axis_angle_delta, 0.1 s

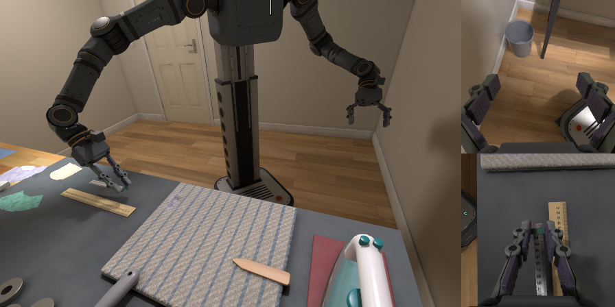R 359 -587 809, 44 38 -82, 66 -75 1, 21. L 458 275 815, 58 -47 -66, -56 -83 10, 106. Camera 931 -433 1172, -81 28 -52, 38 92 -9

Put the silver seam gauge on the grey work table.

right position: -3.1 0.1 -2.0; rotation: -0.37 0.91 0.18 0.3; gripper: 0.0
left position: 0.0 0.0 0.0
